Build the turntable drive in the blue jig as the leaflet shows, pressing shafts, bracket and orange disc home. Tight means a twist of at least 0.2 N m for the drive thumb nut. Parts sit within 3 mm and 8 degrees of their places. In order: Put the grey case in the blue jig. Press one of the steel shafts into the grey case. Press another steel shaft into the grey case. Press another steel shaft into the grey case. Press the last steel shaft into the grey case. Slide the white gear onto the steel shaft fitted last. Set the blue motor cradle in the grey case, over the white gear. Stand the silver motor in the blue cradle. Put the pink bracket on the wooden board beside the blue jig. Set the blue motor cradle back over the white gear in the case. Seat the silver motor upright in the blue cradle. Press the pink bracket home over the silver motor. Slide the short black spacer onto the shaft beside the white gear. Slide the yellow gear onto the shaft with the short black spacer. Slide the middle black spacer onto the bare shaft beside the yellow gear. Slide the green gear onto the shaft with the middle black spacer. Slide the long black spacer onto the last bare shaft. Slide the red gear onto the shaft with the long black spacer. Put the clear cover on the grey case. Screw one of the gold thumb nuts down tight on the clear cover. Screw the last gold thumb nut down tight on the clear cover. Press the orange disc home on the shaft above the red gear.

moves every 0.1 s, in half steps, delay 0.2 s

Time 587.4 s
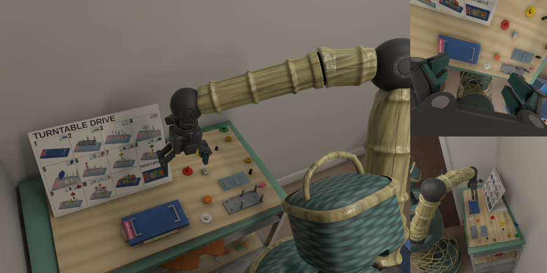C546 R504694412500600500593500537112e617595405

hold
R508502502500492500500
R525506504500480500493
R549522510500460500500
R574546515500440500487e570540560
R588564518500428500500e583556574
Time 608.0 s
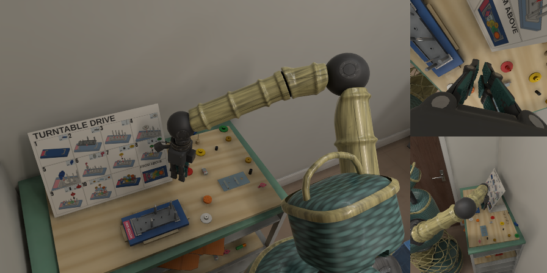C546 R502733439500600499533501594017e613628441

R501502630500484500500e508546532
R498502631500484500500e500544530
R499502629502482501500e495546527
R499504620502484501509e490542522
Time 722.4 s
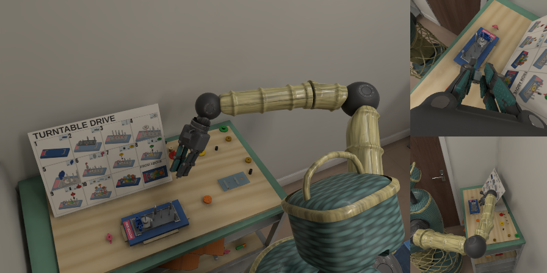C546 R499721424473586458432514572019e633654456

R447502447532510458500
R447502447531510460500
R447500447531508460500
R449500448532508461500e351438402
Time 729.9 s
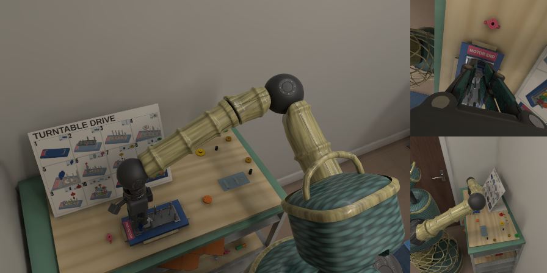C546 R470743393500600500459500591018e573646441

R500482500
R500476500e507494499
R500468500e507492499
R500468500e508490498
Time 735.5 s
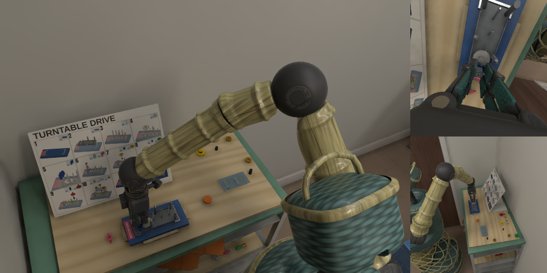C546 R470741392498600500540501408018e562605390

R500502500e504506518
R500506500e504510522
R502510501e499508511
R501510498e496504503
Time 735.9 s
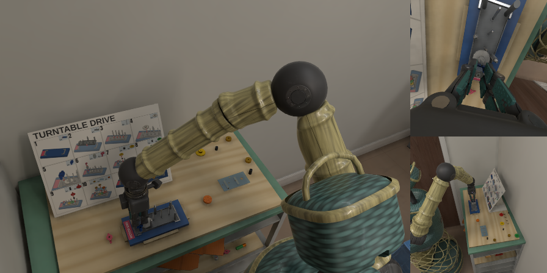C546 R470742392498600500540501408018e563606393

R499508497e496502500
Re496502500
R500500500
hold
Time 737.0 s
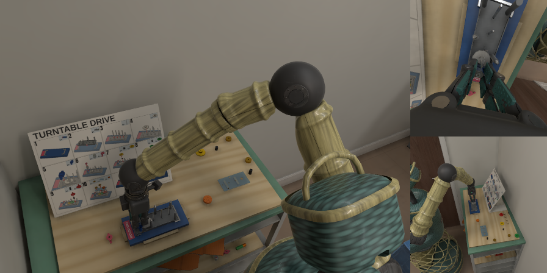C546 R470743392498600500540501408018e562606393

hold
hold
hold
R500472500
R498446499500494500500
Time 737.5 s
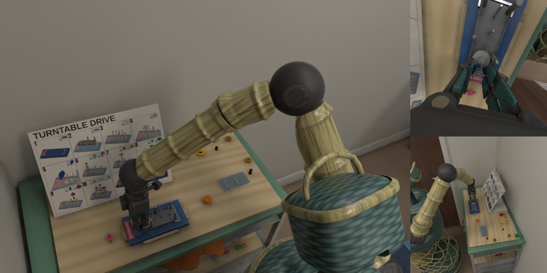C546 R470742392498600500540501408028e562606393

R493444496500472500500e529494522
R486462492500446500500e519514544
R477484492498430499500e507530554
R476496489500422500503e498540555
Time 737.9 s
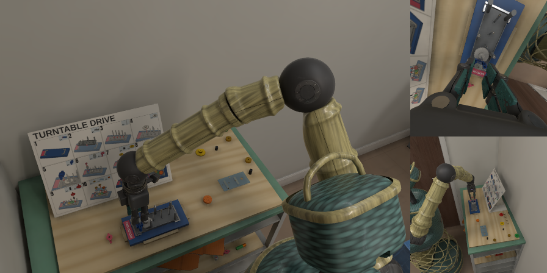C546 R469732391498600500558501418028e568605397

R476500489500420500500e493544555
R475500491500420500500e490544553
R474502489500418500500e487546550
R475502487502420501504e487546545
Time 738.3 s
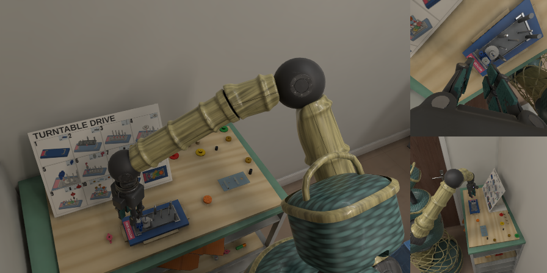C546 R463732389499600499596501471031e566614408

R477502488502420501500e488548544
R478500490500420500500e485548540
R476500489500420500500e485550537
R474502489500418500504e482550534
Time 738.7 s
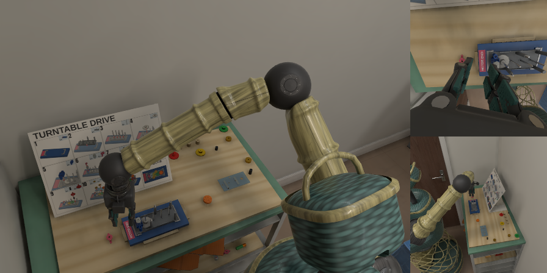C546 R458732387499600500597501523035e564624418

R474502489500418500500e479548530
R476500489502420501500e481546526
R476502489502420501500e481546524
R476500489500418500504e480548521
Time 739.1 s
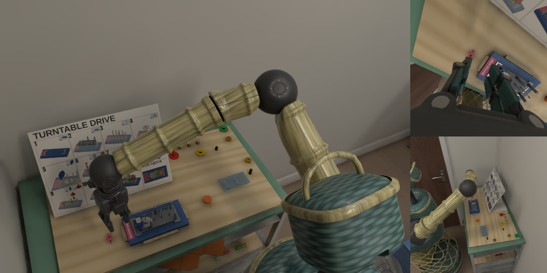C546 R453732385500600500567500574039e560634424

R476500489500418500500e480544516
R477502488500420500500e479544514
R477502488500420500500e477544513
R476510489500422500504e476544510
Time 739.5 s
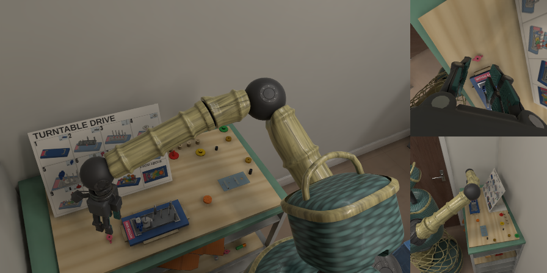C546 R448733383500600500506500600043e555644428

R480536491500430500500e475550509
R484564492500444500504e474556511
R489572494500468500500e479548509
R496560498e487532507
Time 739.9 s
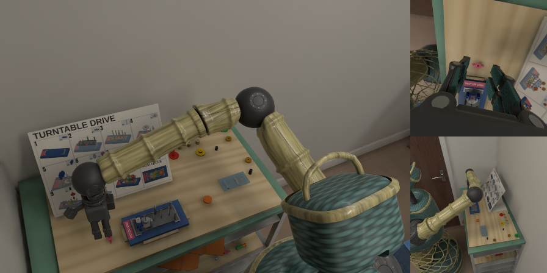C546 R444740381501600500463501593051e550655430

R502534501501498503500
hold
R500500500500500500500
hold
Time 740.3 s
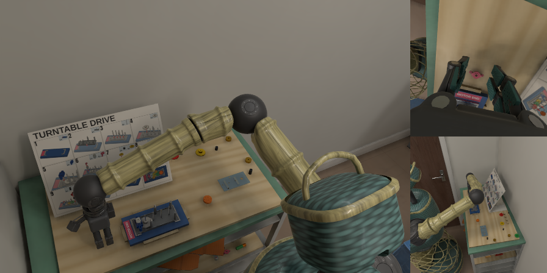C546 R443748381500600500458500591051e548660431

R500502500500500500486
R500514500
R501528498500500500486
R499528497
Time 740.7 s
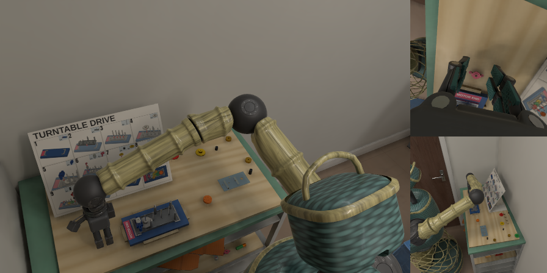C546 R443750381500600500458500591036e548660431

R500520500
hold
R501502498
hold
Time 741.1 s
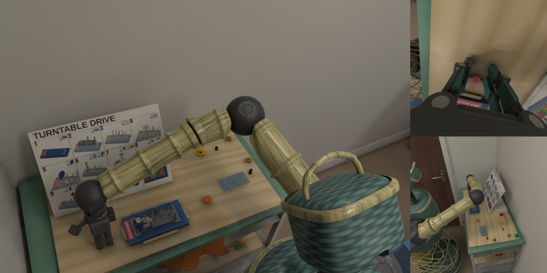C546 R443754381500600500458500591035e547662431

hold
R500500500500500500481
hold
hold
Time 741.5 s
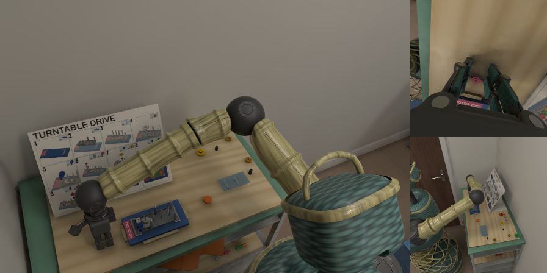C546 R443754381500600500458500591029e547662431

hold
hold
hold
R504478502500500500490e507496504
R513454505e521480507
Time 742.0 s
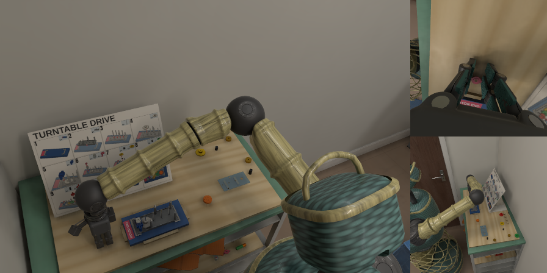C546 R443754381500600500458500591023e547662431

R541438517e547462518
R569434528e572456532
R583432535e585456536
R581440534e583460531
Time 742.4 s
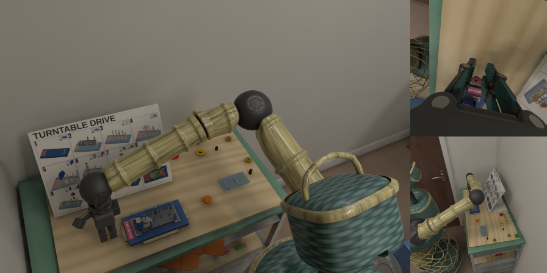C546 R453741385499600500458500591023e556655435

R556476523e554482522
R528514511e522504514
R509522505e502508505
Re499502502
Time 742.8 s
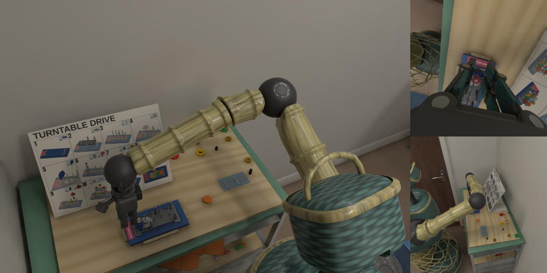C546 R464738389500600500458500591023e568651440

R501500498
hold
hold
hold
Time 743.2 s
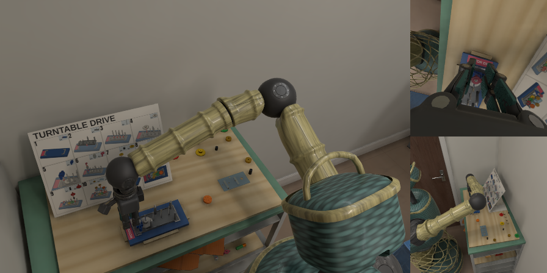C546 R464738389500600500458500591023e568651440

R500502500500502500500
R500506504
R500510504
R501510503
R502508501
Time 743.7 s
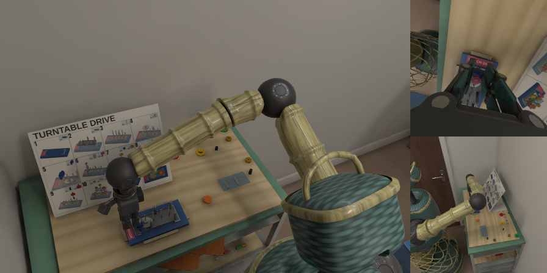C546 R464739390500600500459500591023e568651441

R504504502
R508500502
R508498502
R508500502
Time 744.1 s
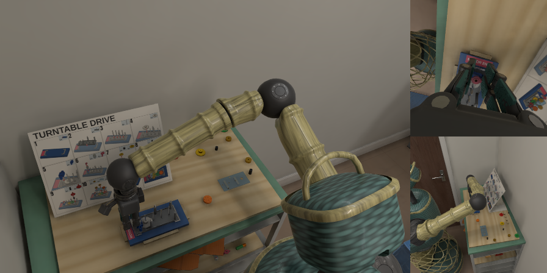C546 R464740390500600500459500591023e569651441

R505500503
R504500502
hold
R500502500
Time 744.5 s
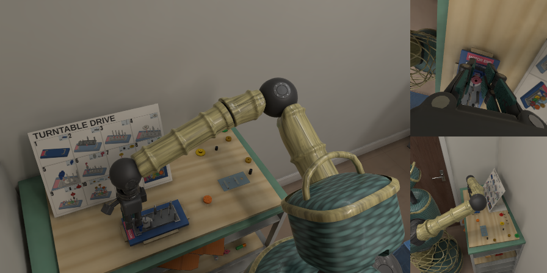C546 R466740391500600500459500591023e570651441

R500504500e501506503
R500504500e501506503
Re499504502
hold
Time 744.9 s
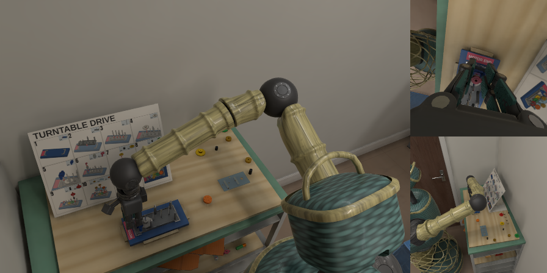C546 R466741391500600500459500591023e570652442

hold
hold
R500504500
R500508500
R500510500
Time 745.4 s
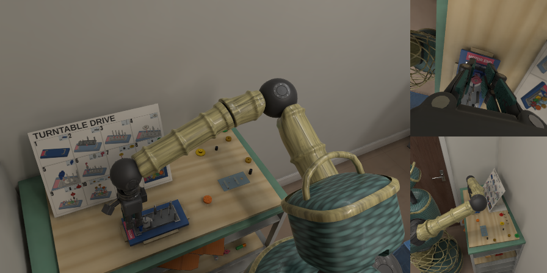C546 R466741391500600500459500591023e570652442

R500512500
hold
hold
R500506500500500500507
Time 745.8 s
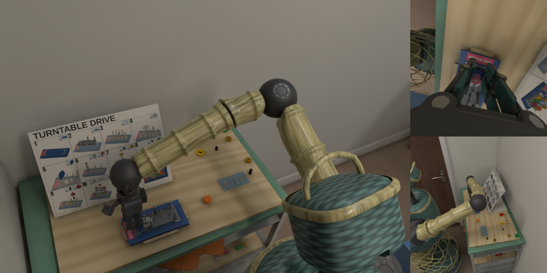C546 R466742391500600500459500591023e569652442

R500502500
R500500500
hold
hold
hold
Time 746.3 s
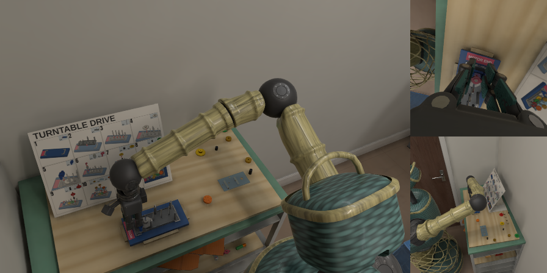C546 R466742391500600500459500591024e569652442

hold
R500500500500500500510
R500500500500500500506
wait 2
R500486500
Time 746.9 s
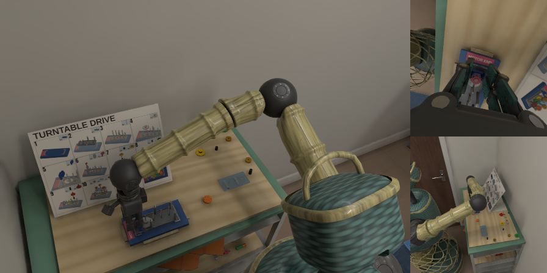C546 R466742391500600500459500591030e569652442

R500460500e510488498
R508438511e527478501
R521432532502500501500e545472506
R538444561504500502500e566476517
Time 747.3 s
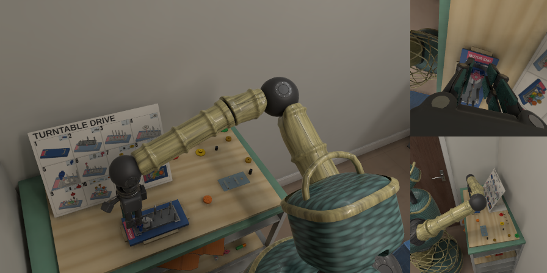C546 R467732393500600500459500591030e572649441

R556472587504500502500e583492531
R564494605504500502500e594504537
R568500611505500503500e597508536
R569498609505500503500e597508531
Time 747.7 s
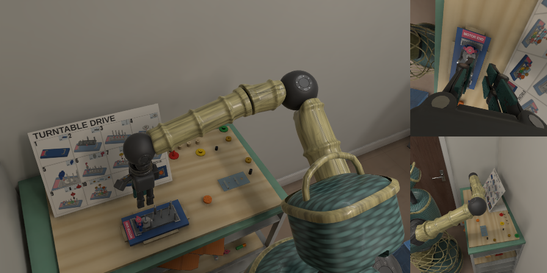C546 R477727409498600503459497591030e589647447

R569500608506500501500e595510526
R568500607506500501500e591514521
R567500608506500501500e588514518
R563498611506500501500e584514513
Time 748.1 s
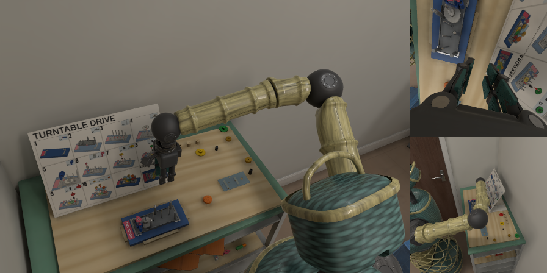C546 R492727432497600506459493591030e610649453

R555500613506500501500e573518512
R534500618504500502500e551522511
R506500624504500502500e518522509
R475500623e482522508
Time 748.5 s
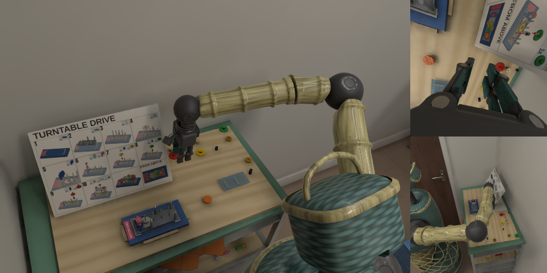C546 R504727457495599509459489591030e626653456

R449498616e448522508
R435508604503500499500e430526508
R432526593e424532507
R447552569e439540508
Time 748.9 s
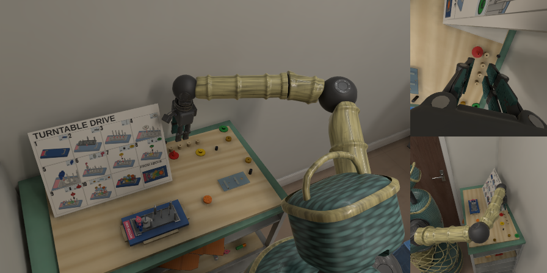C546 R495728484495599510459489591030e617659458

R469578536e465544511
R487586511e484542512
R494574499e493534510
R496550498
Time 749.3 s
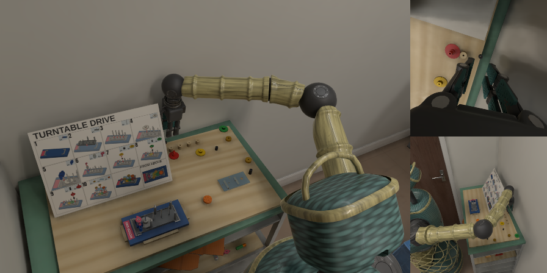C546 R490744492495599510459489590030e608668460

hold
R499502497
hold
hold
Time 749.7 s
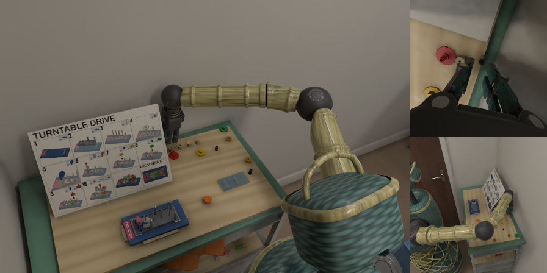C546 R489749492495599511459488590030e608671461

R497514505500500500494
R496528507
R495530504
R496518503
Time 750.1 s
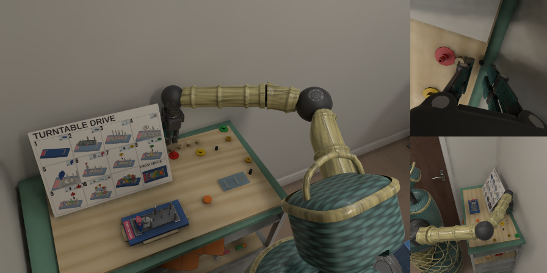C546 R489752492495599511459488590023e607672461

R499508502
hold
hold
hold
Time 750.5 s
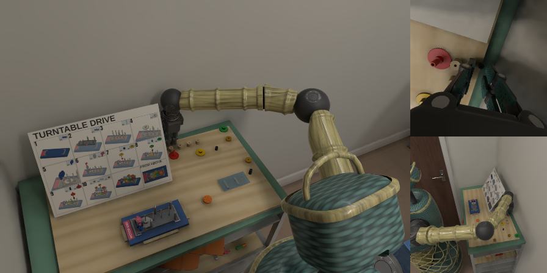C546 R488754493495599511459488590024e606673461

R501498498500498500486
hold
hold
R500500500500502500497
hold
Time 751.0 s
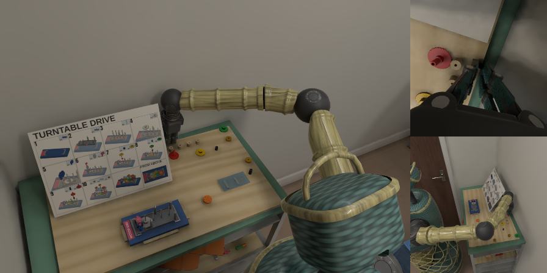C546 R489754493495599511458488590012e606673461

R500500500500500500497
hold
hold
R501476498e505492498
R505454491e511482497
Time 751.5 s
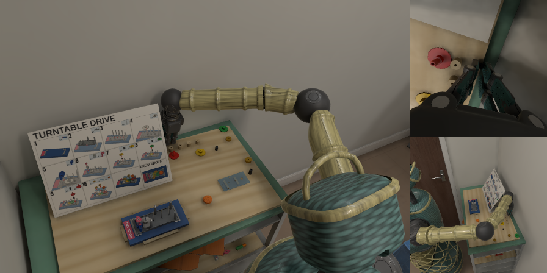C546 R489754493495599511459488590012e606673461

R520446467e530470495
R537454443e548464494
R553462422e563460493
R562470406500498500500e570462492
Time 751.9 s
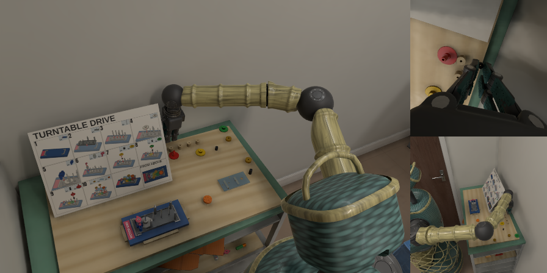C546 R493745487495599511459488590012e613667461

R558474392498494499500e564466491
R547474387498488499500e544470490
R524476383497476496500e521474491
R501478380497466496500e498480492
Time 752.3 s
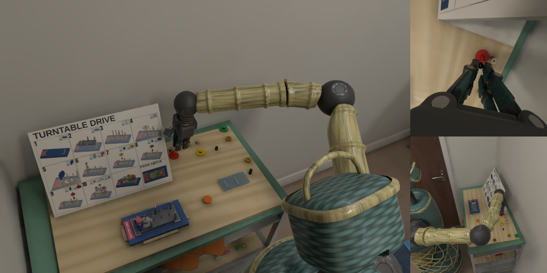C546 R503739468494599512456487589012e626660459

R476482380496456498500e472486494
R459484383496450498500e452494497
R450484385498446499500e438496496
R449486384498444499500e433496494
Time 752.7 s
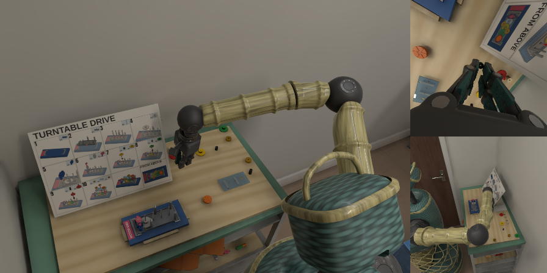C546 R500734440492599509431488571012e621656457

R449484387498446499500e430496492
R449484389500446500500e426498490
R449486391499448502500e427500488
R455494401499452502500e431504488
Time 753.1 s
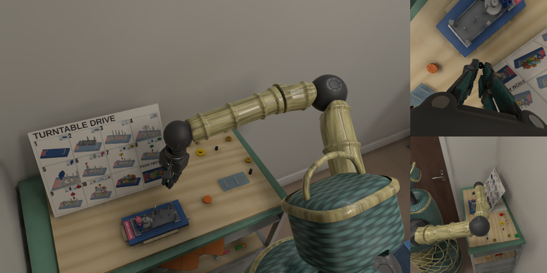C546 R489730416490599505408489538012e606655455

R471514435499468502500e453512495
R487532470499484502500e474520502
R496526491
hold
